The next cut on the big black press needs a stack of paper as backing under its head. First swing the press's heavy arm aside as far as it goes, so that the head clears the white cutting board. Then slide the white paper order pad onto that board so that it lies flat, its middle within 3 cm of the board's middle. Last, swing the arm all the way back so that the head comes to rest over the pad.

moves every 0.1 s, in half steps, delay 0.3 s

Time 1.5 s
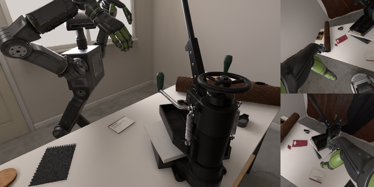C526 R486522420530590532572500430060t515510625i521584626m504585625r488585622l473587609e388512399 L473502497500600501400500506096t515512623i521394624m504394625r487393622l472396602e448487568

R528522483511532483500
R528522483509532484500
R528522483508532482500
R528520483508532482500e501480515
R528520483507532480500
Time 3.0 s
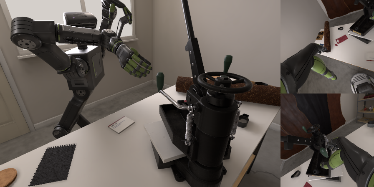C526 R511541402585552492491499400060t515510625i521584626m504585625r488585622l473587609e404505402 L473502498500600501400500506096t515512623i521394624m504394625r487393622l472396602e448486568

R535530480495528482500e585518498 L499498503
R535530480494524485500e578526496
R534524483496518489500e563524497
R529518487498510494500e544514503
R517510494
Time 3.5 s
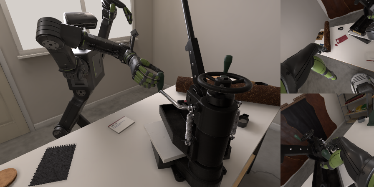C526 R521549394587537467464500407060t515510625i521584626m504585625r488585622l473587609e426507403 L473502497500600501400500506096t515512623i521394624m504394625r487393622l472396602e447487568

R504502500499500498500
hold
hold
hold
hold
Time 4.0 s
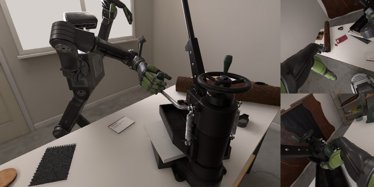C526 R525552392586534463460500408060t515510625i521584626m504585625r488585622l473587609e433509403 L473502497500600501400500506096t515512623i521394624m504394625r487393622l472396602e447487568

hold
R497496503
R495494504
hold
hold
hold
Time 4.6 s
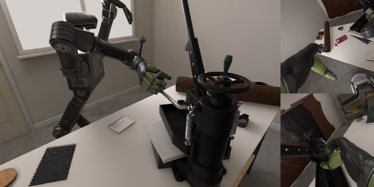C526 R525552392586534463460500408060t515510625i521584626m504585625r488585622l473587609e432509403 L473502497500600501400500506096t515512623i521394624m504394625r487393622l472396602e447487568

Rt500504500i500495500m500495500r500495500l500494500
hold
Rt500505500i500495500m500495500r500495500l500495500
Rt500504500i500495500m500495500r500495500l500495500
Rt500504500i500495500m500495500r500495500l500495500
Rt500504500i500495500m500495500r500495500l500495500
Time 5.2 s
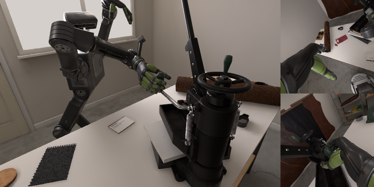C526 R525552392586534463460500408053t515513625i521580626m504580626r488581622l473581609e432509403 L473502497500600501400500506096t515512623i521394624m504394625r487393622l472396602e447487568

Rt500504500i500494500m500495500r500495500l500495500
Rt500504500i500494500m500495500r500495500l500495500
Rt500505500i500494500m500495500r500495500l500495500
Rt500505500i500494500m500495500r500495500l500495500
Rt500505500i500494500m500495500r500495500l500495500
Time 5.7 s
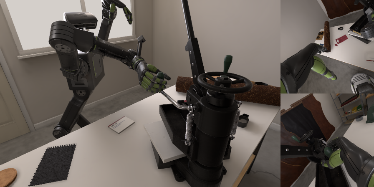C526 R525552392586534463460500408040t515518625i521572626m504573626r488573622l472574609e432509403 L473502497500600501400500506096t515512623i521394624m504394625r487393622l472396602e447487568

Rt500505500i500494500m500495500r500495500l500495500
Rt500506500i500494500m500494500r500495500l500495500
Rt500506500i500494500m500494500r500495500l500495500
Rt500506500i500494500m500494500r500495500l500495500
Rt500506500m500494500r500495500l500495500
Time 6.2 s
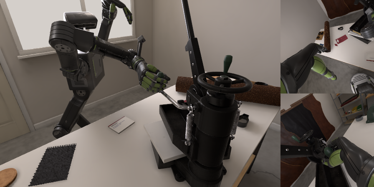C526 R525552392586534463460500408024t515525625i521563626m504566626r488566622l472566609e432509403 L473502497500600501400500506096t515512623i521394624m504394625r487393622l472396602e447487568

Rt500506500r500495500l501500500
Rt500506500r500499500
Rt500505498i500496499m500499499r500498499l501499500
Rt501510496i500493497m500498498r500497499l500499500
R496498501t501511495i499492497
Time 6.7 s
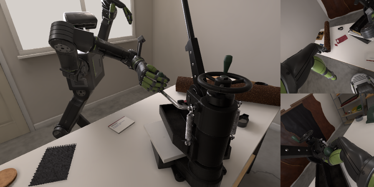C526 R525552392586534463460500408009t515533625i521557626m504557626r488560622l472562609e432509403 L473502497500600501400500506096t515512623i521394624m504394625r487393622l472396602e447487568

R492498497500498500500t500507497r500496499l500498499
R483498489500496500500t501512496i499493498m500498499r501496498l500497499
R475500480500492500500t501516494i500493497m500497499r501495498
R467500470500492500500t501519493i500494498r501497499l500499500
R453500456502492499500i500497499r500499500
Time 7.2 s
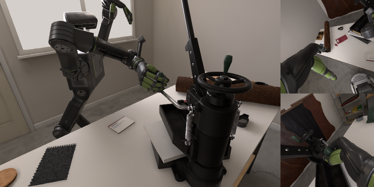C526 R525552392587534464462500408003t516536623i520553624m504555624r487558622l472562609e430510402 L473502497499600501400499506096t515512623i521394624m504394625r487393622l472396602e447487568

R444502442502488499500i500495498r500499500
R441502430502486499500
R445502423502484499500r500498499e398564458
R452502418500482500500e400542480
R459502415500480500500e406518500
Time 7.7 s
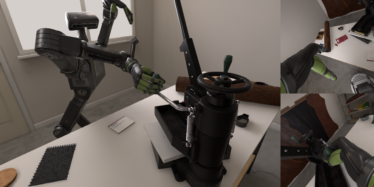C526 R518552385590534474472499404003t516534623i521550623m504552623r488557622l472560609e412519392 L473502499499600501400499506096t515512623i521394624m504394625r487393622l472396602e447486568

R465502408500480500500e420502514
R468502399500478500500
R472502393501480502500i499497499
R478502391501482502500
R488502395500482500500
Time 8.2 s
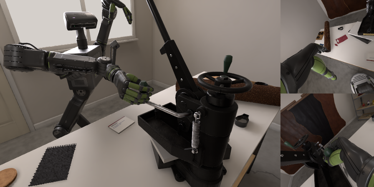C526 R508552368594534492492500400001t515534623i521548622m504552623r488555621l472560609e390524391 L473502498500600501400500506096t515512623i521394624m504394625r487393622l472396602e447487568

R495502401500482500500
R501502408500484500500
R504500415500484500500
R508500424500486500500
R510500432500488500500
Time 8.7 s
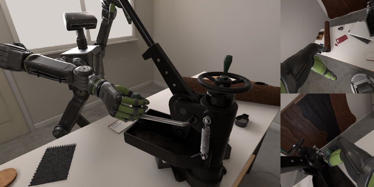C526 R505552347593534510511500401000t514535623i520548622m504552623r488555621l472560609e389524392 L472502498500600501400500506096t515512623i521394624m504394625r487393622l472396602e447487568

R513498437500488500500
R514498441500490500500e563490497
R515500449500492500500e559498497
R513498456498492501500e551508493
R511498462500492500500
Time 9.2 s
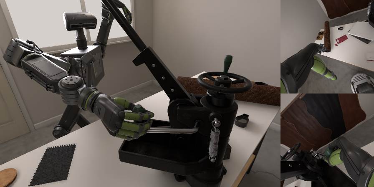C526 R508552332591534523524500403000t514536622i520547622m504552623r488555620l472560609e403521391 L472502498500600501400500506096t515512623i521394624m504394625r487393622l472396602e447487568

R511498466500494500500
R508498469
R508500469500498500500
hold
hold
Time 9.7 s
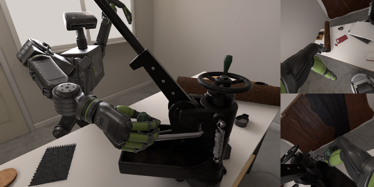C526 R511552326589534529531499405002t513532623i520546622m504552623r488555620l472560609e412523390 L472502499500600501400500506096t515512623i521394624m504394625r487393622l472396602e447487568

R505502474503500501500
hold
hold
hold
hold
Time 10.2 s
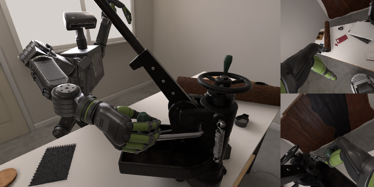C526 R511552325589534530532499405005t513528624i520545621m504552623r488555620l472560609e413524389 L472502499500600501400500506096t515512623i521394624m504394625r487393622l472396602e448487567

hold
hold
R506502476
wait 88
R502502484t505525493i500501500m500501500
R500504489t503511500i501514505m500513504r499512504l499510502
R499504496t502485504i501535508m500536506r499531504l498527501
R496504501t501464501i501553503m500549502r500543501l498536496
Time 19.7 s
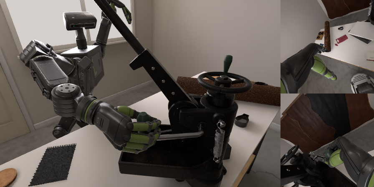C526 R511552325589534529531499405004t513529623i520545621m504552623r488555620l472560609e413523389 L472502499500600501400500506096t515512623i521394624m504394625r487393622l472396602e448487567

R496504506t501460497i500545498r501534499l501528494
R497498514t501467494i500528495r501520498l502518493
R494492519t501486496m500509498r500512498l502510495
R489492517t500497499
R473500508499504503500t500502501l500503498
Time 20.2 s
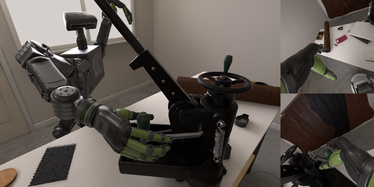C526 R510554325589534530532500405096t515490624i521602625m504602626r488599623l471598605e409522390 L473502496500600501400500506096t515512623i521394624m504394625r487393622l472396602e448487568

R457506499498512505500l500501500
R451512501497522510500
R454516513497528514500
R459518528498532516500
R467516538498534518500
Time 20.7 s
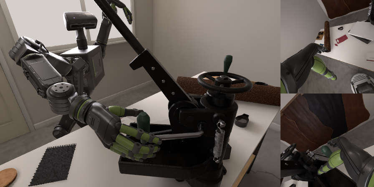C526 R503555327590538521523500403096t515487623i521605624m504606625r488606622l472604602e401518392 L473502497500600501400500506096t515512623i521394624m504394625r487393622l472396602e448487568

R473516542499534520500
R478514543501532519500l500501500e497466525
R480516544502534516500e513460527
R484516547502534516500e523462526
R485516551503534518500e521476516
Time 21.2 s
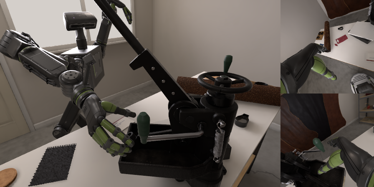C526 R494560334585552493492500400096t515488623i521605624m504606625r487606622l472604602e392512398 L473502497500600501400500506096t515512623i521394624m504394625r487393622l472396602e448487568

R486516553505534518500e518494502
R486516553506534517500e522500496
R488516552508534516500e529504491
R490516553510534515500e537506490
R491516555510534515500e548498497
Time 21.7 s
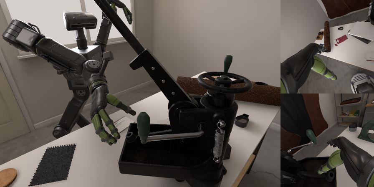C526 R489565347570565470461499408096t515488623i521605624m504606625r487606622l472603603e397507402 L473502497500600501400500506096t515512623i521394624m504394625r487393622l472396602e448487568

R492516557510534515500e553496499
R492516557511534513500e553506493
R492520557513534512500e554508495
R493518554513534512500
R495518553515534511500
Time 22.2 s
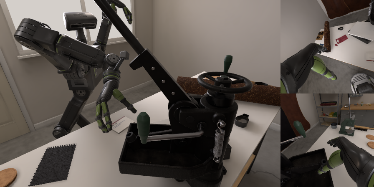C526 R485570360547577456434499425096t515488623i521605624m504606625r487606622l472603603e409506401 L473502497500600501400500506096t515512623i521394624m504394625r487393622l472396602e448487568

R494520556515534511500
R493520554516534509500
R495520553515534507500
R495520553515534507500
R494522552517532506500
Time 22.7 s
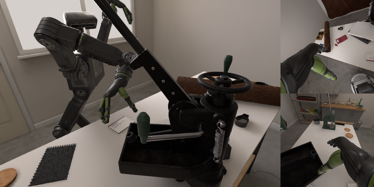C526 R482577375524586455413498450096t515488623i521605624m504606625r487606622l472603603e425506404 L473502497500600501400500506096t515512623i521394624m504394625r487393622l472396602e448487568

R494522552519532506500
R494524552519534504500
R494524552517534504500
R495526553518534502500
R497526553517534500500
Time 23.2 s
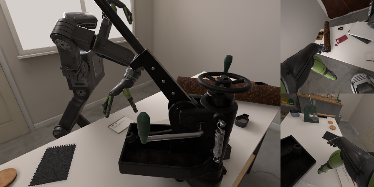C526 R480584389506593465402499480096t515488623i521605624m504606625r487606622l472603603e436508406 L473502497500600501400500506096t515512623i521394624m504394625r487393622l472396602e448487568

R496528551517534500500
R496530551519534499500
R498530550518534497500
R498532550518534495500
R498534552518532495500
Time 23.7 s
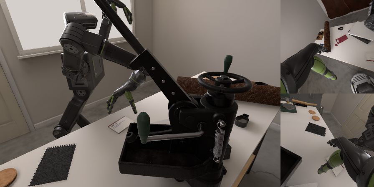C526 R479592403496598480401498512096t515488623i521605624m504606625r487606622l472603603e442512406 L473502497500600501400500506096t515512623i521394624m504394625r487393622l472396602e448487568

R499534554518532495500
R500536556517534494500
R501540558516534492500
R501542558516532492500
R501540553514528491500
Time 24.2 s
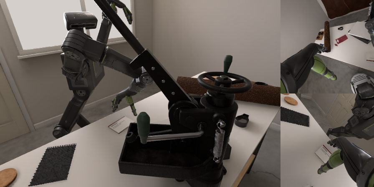C526 R480602418496600497409498542096t515488623i521605624m504606625r487606622l472603603e443518402 L473502497500600501400500506096t515512623i521394624m504394625r487393622l472396602e447487568

R500536545512524491500
R500532534509518495500
R498526524505512496500
R499514513
hold
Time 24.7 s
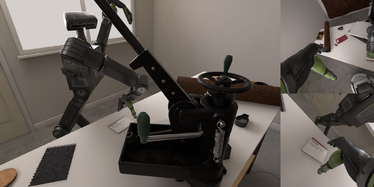C526 R481613431503600508423498563096t515488623i521605624m504606625r487606622l472603603e442523398 L473502497500600501400500506096t515512623i521394624m504394625r487393622l472396602e448487568

hold
hold
R487510505
R475524507
R467536508
R468540506
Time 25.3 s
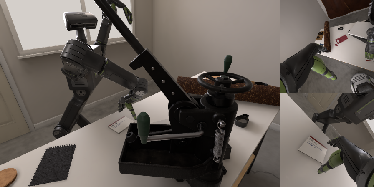C526 R481615432504600509424498565096t515488623i521605624m504606625r487606622l472603603e442524397 L473502497500600501400500506096t515512623i521394624m504394625r487393622l472396602e448487568

R474542506
R482540505
R493534505
R497528503
R498520501
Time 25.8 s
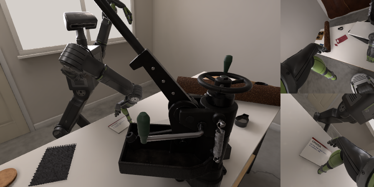C526 R473626434504600509424498565096t515488623i521605624m504606625r487606622l472603603e443528396 L473502497500600501400500506096t515512623i521394624m504394625r487393622l472396602e448487568

R498514501
R498514501
R500514500m500500501
Rt500502501i500501500
R500514500m500500502
